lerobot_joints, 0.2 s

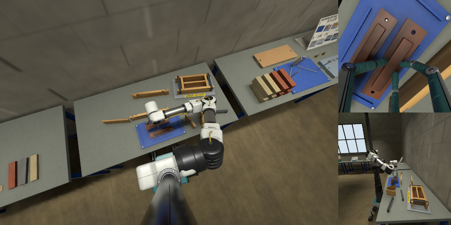R joints 55 30 -87 127 57 -96 85, 377 -8 77, 0 0 -100, 99 16 0, 26, tips 0 -23 202, 12 11 205, -14 10 203. Torso joints 519. Base. Camera 29 -22 1155, 35 -10 -93, -28 -96 0
{"j1.pos": 55.2, "j2.pos": 30.0, "j3.pos": -86.7, "j4.pos": 126.9, "j5.pos": 57.3, "j6.pos": -96.2, "j7.pos": 84.9, "grip.pos": 15, "thumb_x.pos": 0.0, "thumb_y.pos": -23.4, "thumb_z.pos": 202.4, "index_x.pos": 12.3, "index_y.pos": 11.2, "index_z.pos": 204.6, "middle_x.pos": -14.3, "middle_y.pos": 10.2, "middle_z.pos": 203.3, "t1.pos": 518.6, "forward.pos": 0.0, "left.pos": 0.0, "turn_left.pos": 0.0}

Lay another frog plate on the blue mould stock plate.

{"j1.pos": 52.2, "j2.pos": 31.3, "j3.pos": -88.1, "j4.pos": 125.7, "j5.pos": 53.0, "j6.pos": -94.5, "j7.pos": 88.3, "grip.pos": 6, "thumb_x.pos": 0.0, "thumb_y.pos": -11.2, "thumb_z.pos": 199.3, "index_x.pos": 8.1, "index_y.pos": 2.1, "index_z.pos": 202.6, "middle_x.pos": -10.7, "middle_y.pos": 3.1, "middle_z.pos": 201.6, "t1.pos": 518.6, "forward.pos": -0.1, "left.pos": 0.0, "turn_left.pos": 0.0}
